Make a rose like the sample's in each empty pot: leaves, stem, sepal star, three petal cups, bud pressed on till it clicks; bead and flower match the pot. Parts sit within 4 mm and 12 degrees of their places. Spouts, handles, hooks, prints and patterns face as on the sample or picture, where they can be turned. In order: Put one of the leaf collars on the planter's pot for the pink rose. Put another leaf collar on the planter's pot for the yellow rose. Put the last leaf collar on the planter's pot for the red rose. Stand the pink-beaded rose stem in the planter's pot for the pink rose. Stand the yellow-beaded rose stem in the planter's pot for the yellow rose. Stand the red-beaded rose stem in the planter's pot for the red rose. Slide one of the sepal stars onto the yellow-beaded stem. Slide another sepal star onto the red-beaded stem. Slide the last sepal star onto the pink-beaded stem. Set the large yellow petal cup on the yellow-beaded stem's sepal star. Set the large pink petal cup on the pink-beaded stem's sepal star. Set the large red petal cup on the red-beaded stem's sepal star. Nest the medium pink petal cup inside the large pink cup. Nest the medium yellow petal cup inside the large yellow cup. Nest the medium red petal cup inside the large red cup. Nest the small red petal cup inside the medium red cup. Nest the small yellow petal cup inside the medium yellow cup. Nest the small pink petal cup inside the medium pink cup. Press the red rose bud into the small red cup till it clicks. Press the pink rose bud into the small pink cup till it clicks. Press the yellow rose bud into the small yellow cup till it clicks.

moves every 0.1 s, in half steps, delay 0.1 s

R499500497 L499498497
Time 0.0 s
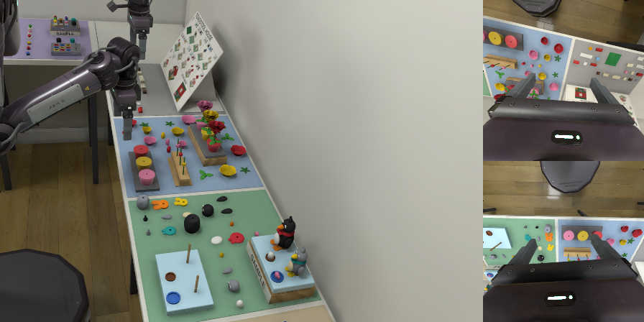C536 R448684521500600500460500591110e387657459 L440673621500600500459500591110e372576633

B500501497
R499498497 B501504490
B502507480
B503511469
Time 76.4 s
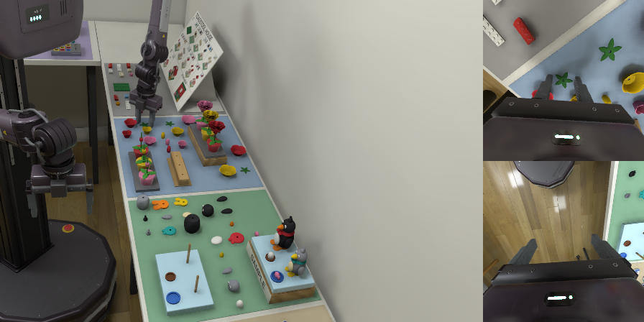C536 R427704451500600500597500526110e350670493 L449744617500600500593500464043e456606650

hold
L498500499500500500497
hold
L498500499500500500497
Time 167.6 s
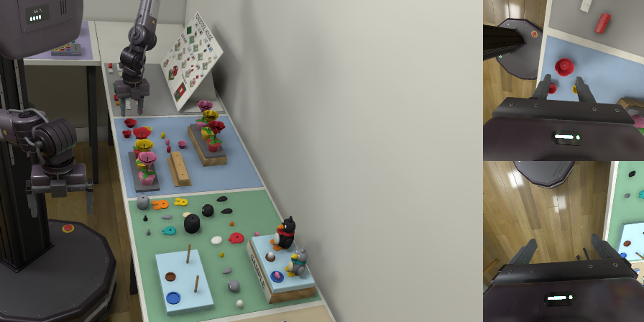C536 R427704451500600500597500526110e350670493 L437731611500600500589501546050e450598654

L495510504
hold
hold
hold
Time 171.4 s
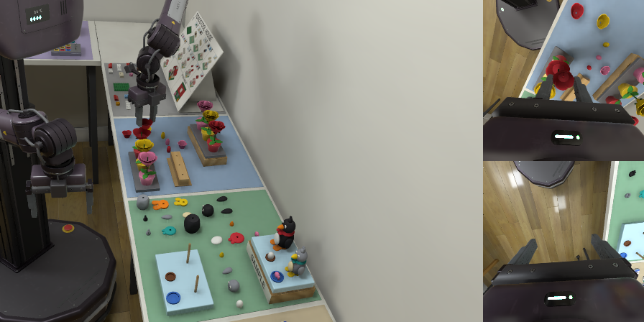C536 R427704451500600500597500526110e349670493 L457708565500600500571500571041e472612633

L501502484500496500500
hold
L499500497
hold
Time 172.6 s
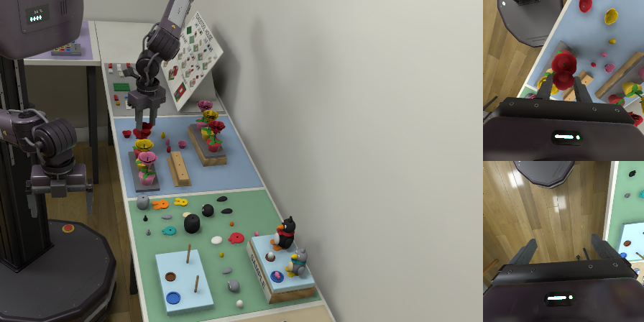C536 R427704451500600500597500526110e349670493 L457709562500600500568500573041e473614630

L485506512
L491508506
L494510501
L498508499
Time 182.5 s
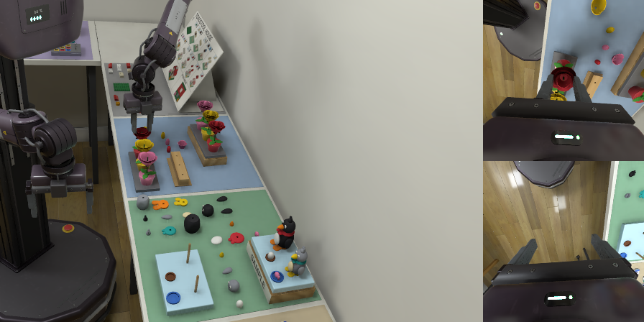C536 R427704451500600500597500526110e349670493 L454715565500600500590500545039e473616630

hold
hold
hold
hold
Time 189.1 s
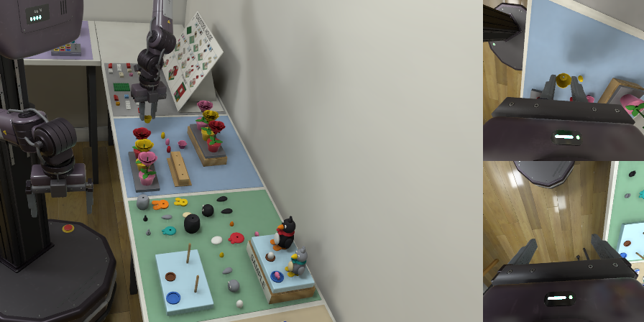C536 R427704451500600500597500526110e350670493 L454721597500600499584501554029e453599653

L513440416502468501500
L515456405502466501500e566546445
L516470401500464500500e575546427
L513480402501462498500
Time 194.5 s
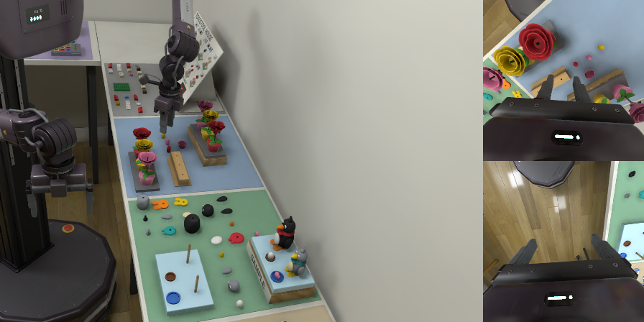C536 R427704452500600500597500526110e349670493 L475716574500600499533501594038e469610637

L542566567
L532560554
L523548538
L514536526
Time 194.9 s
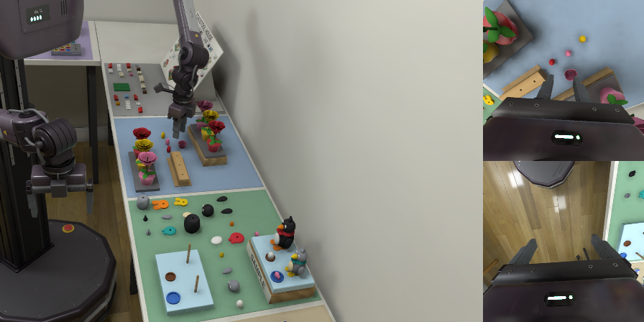C536 R427704451500600500597500526110e349670493 L484729587499600499534501594038e465610641

L510526518e508504491
L504514509
hold
hold
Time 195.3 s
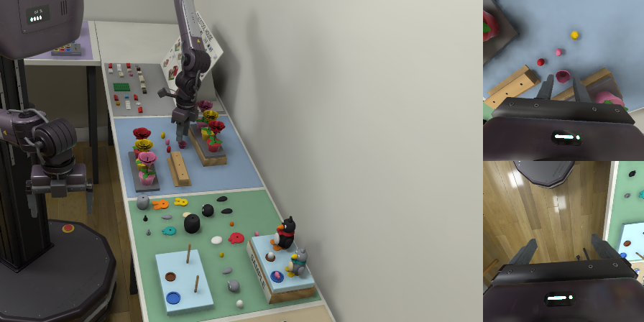C536 R427704451500600500597500526110e349670493 L486735591500600499534501594038e466611640

hold
hold
L497514498
L497528498
L497528498
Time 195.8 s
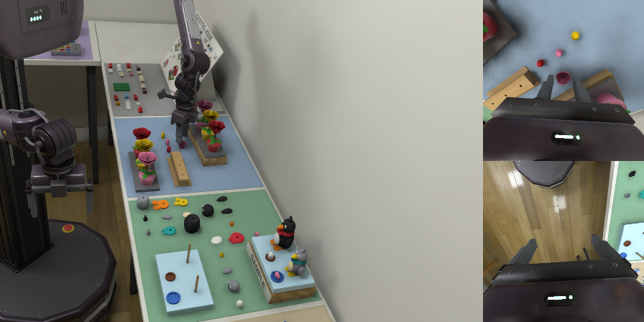C536 R427704451500600500597500526110e349670493 L486737590500600499534501594038e466612639

L498518499
L497508501
hold
hold
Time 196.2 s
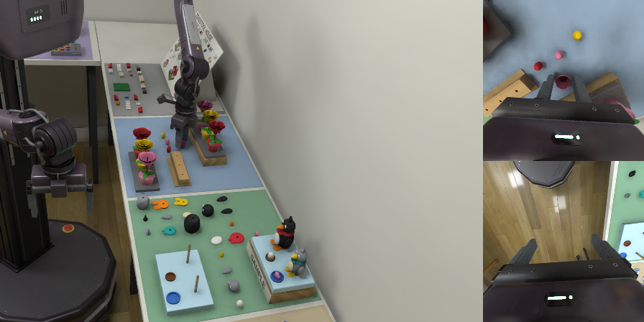C536 R427704451500600500597500526110e349670493 L486741590500600499534501594038e467615637

L498498499501502498497
L498498499500502500496
L498498499500500500500
hold
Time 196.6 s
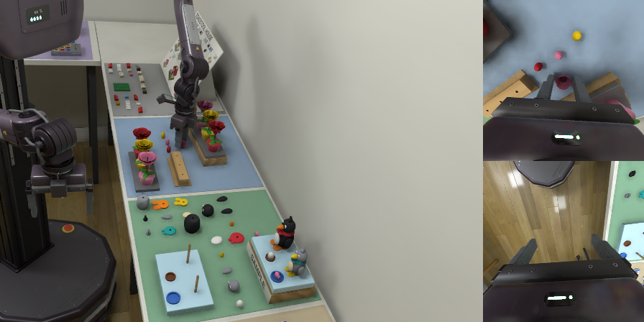C536 R427704451500600500597500526110e349670493 L486741590500600499535501594034e467615637

L498498499500500500497
hold
L498498499500500500497
hold
hold
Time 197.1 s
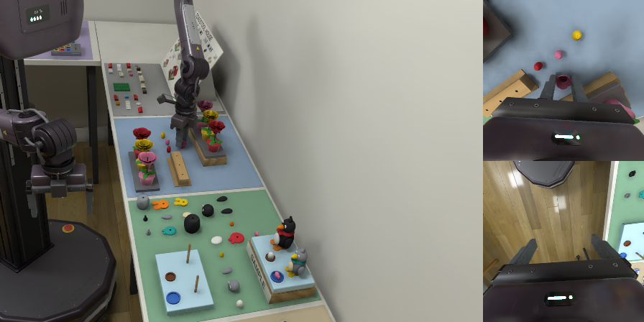C536 R427704451500600500597500526110e349670493 L486741590500600499535501594030e468615637

hold
L497476498
L494450494501504498500
L490430482501512498500
L486422467500522500500
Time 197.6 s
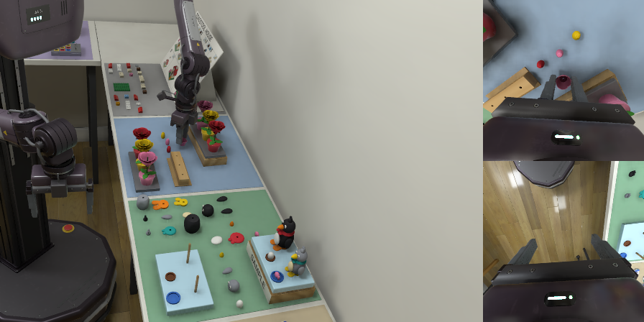C536 R427704451500600500597500526110e349670493 L486736590500600500536500593029e466612639

L482426458500532500500
L481436452500536500500
L478448448502536501500
L477458443502538501500
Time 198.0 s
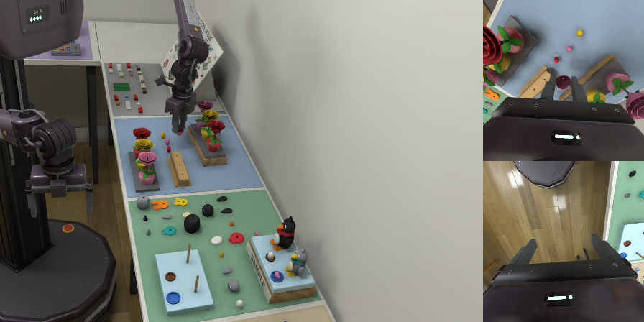C536 R427704451500600500597500526110e349670493 L482720581500600499555500583029e466608641

L477470440500538500500
L476480442500538500500e531510458
L475484446500538500500
L480484449500538500500
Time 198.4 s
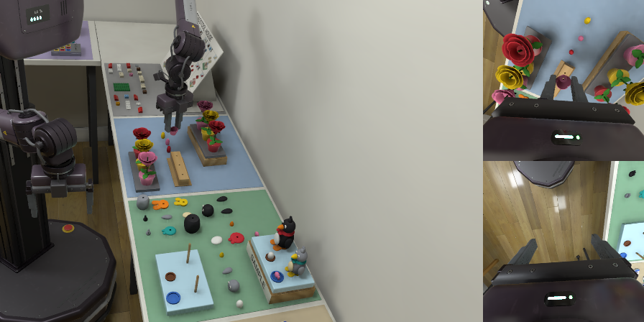C536 R427704451500600500597500526110e349670493 L478713569500600500577500564029e471610634

L480482449500536500500
L478482448500536500500
L477486447500538500500
L476490444500538500500
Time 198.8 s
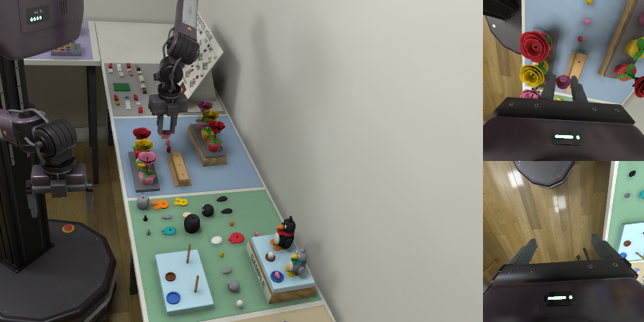C536 R427704451500600500597500526110e349670493 L474710558500600500592500540029e477612626

L477492443500538500500
L476494442500538500500
L476498442500536500500e523502431
L476500442500536500500e524490425
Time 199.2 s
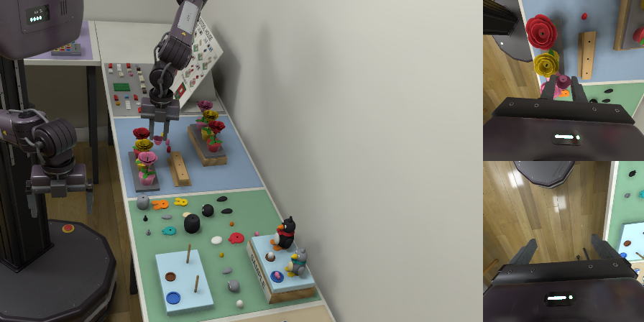C536 R427704451500600500597500526110e349670493 L469708545500600500599500512029e482615613

L479500451500536500500e518490435
L483500463500532500500
L488500474500524500500
L492500483500516500500
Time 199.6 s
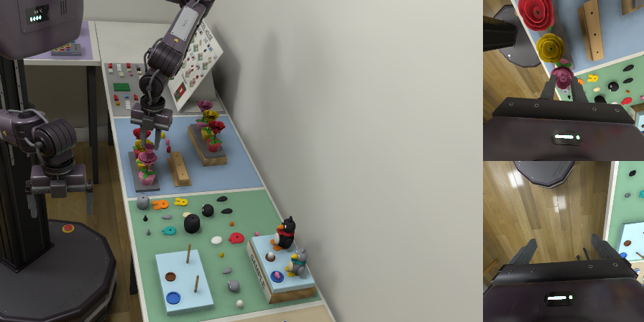C536 R427704451500600500597500526110e349670493 L465708534499600500599501485029e486614600

L494500491
L496500495
hold
hold
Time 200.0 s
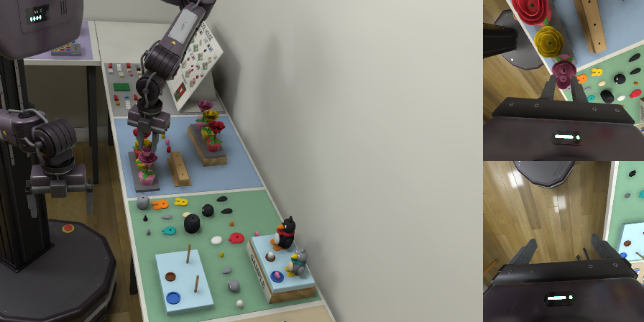C536 R427704451500600500597500526110e349670493 L464709531499600500598501478029e486615596

hold
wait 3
L500500507
L500504512
L500506512
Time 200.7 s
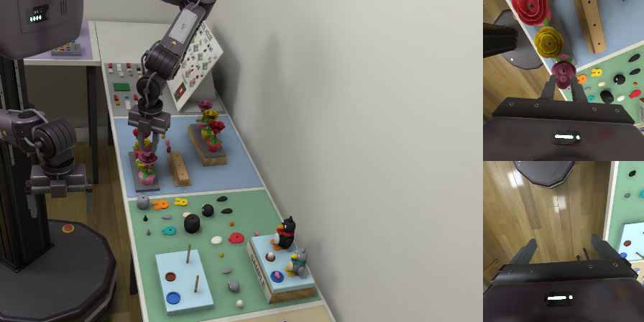C536 R427704451500600500597500526110e349670493 L464709532499600500598501478029e486615598

L499506509
L500508504
L499510502
L498508499
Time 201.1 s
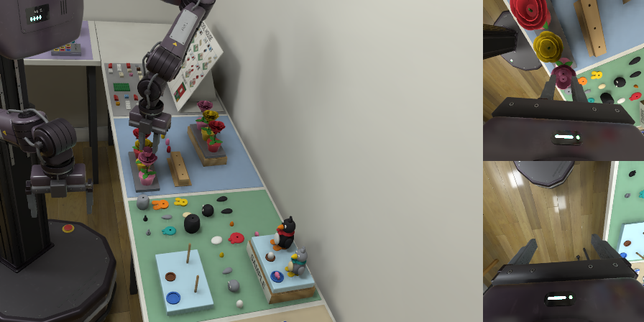C536 R427704451500600500597500526110e349670493 L465711533499600500598501478029e485615599

L498508499
L497508501
L497508501
L499504502
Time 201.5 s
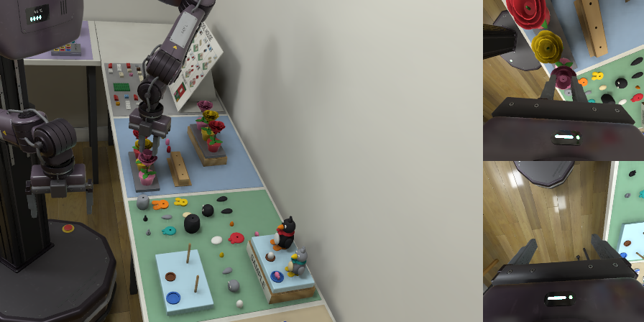C536 R427704451500600500597500526110e349670493 L465713533499600500598501478029e485616598

hold
hold
hold
L498506503
L497512505498500499509
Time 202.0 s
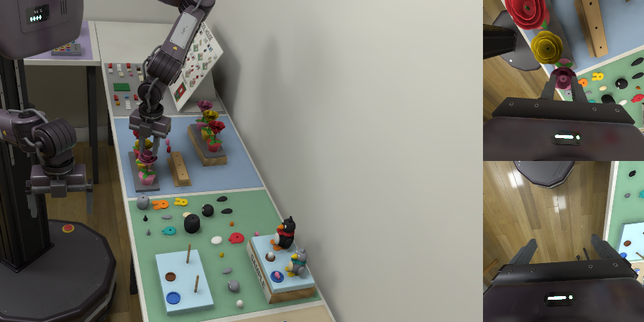C536 R427704451500600500597500526110e349670493 L465714534499600500598501478029e485617598

L498510503
L499502502500500500500
hold
hold
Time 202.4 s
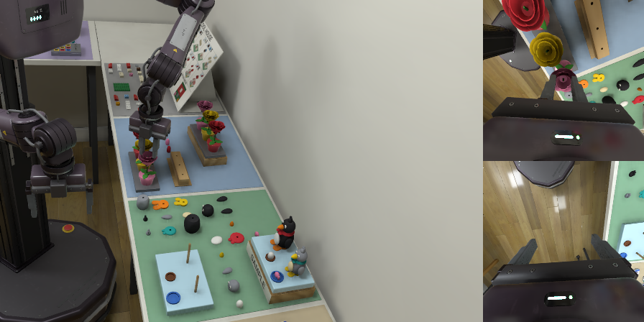C536 R427704451500600500597500526110e349670493 L465715534499600500598501478035e485617599

hold
hold
hold
L501480510500502500485
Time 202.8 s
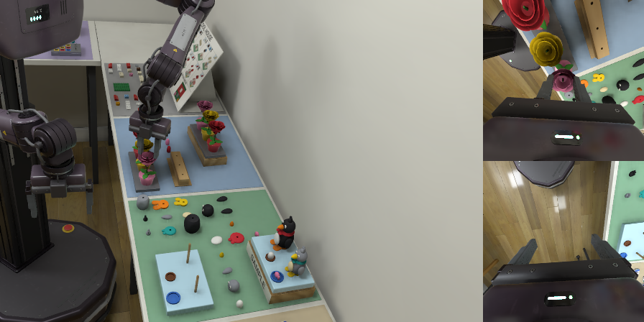C536 R427704451500600500597500526110e349670493 L465715534499600500598501478038e485617599

L503464521500506500500
L510466544500518500500
L514478571500528500500
L520492591500534500500e481468590
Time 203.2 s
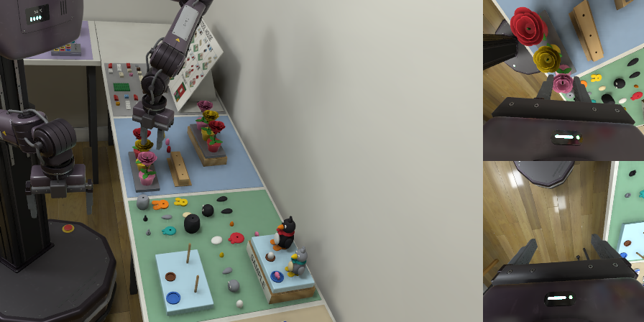C536 R427704451500600500597500526110e349670493 L467709541500600500595500469033e485614605

L522508602500536500500e469472597
L522528602500536500500e462480589
L521546597500536500500
L521562587500532500500
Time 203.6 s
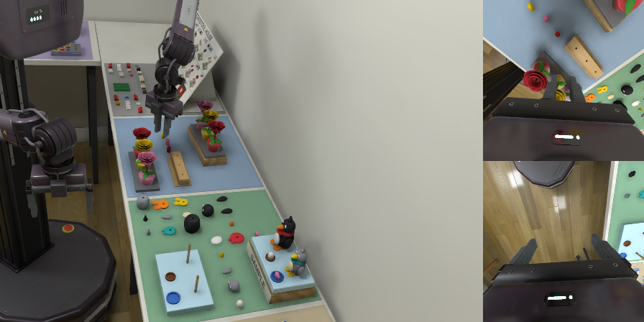C536 R427704452500600500597500526110e349670493 L472713563499600500583501445023e478608625

L518570576501528498500
L512564555501524498500
L508550536500518500500
L504538524
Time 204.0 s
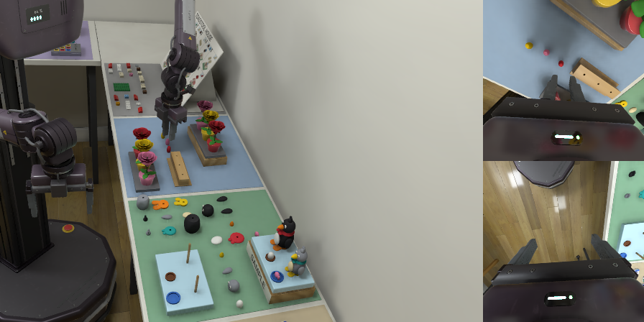C536 R427704451500600500597500526110e349670493 L476729578499600500570501429023e472609634

L502530515498504499500
L499516509
L498504503
hold
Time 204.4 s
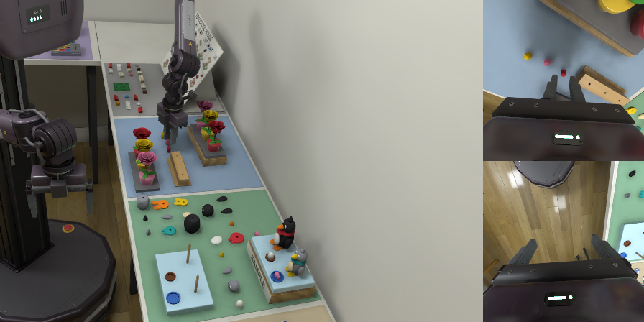C536 R427704451500600500597500526110e349670493 L476733581499600500569500427023e471611634

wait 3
L497498498
L498498496
hold
hold
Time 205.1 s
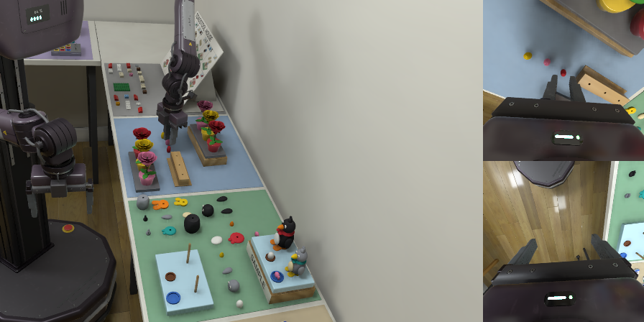C536 R427704451500600500597500526110e349670493 L476733580500600500569500427023e471611634

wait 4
L496516500
L496532500
L496532500
L497524501
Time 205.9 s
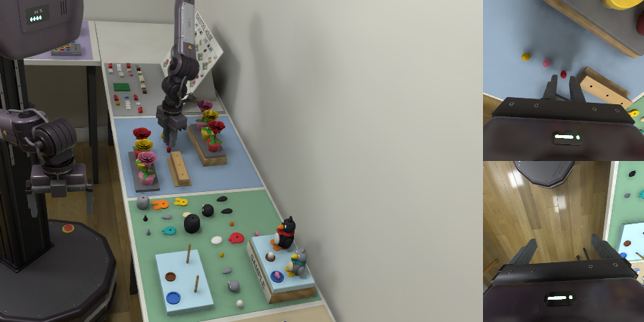C536 R427704451500600500597500526110e349670493 L476737580499600500569500427023e472613632

hold
L497502501
hold
L498498499501500498477
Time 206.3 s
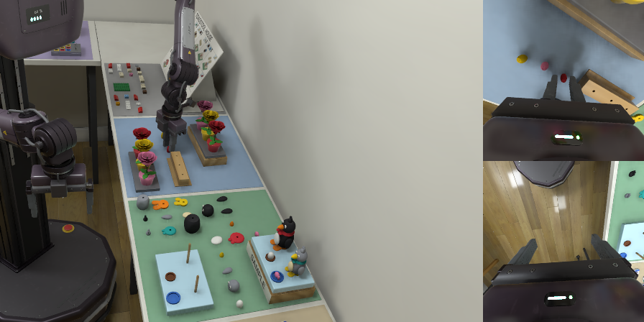C536 R427704451500600500597500526110e349670493 L476740580499600500569500427023e473614631

L498498499
hold
hold
hold
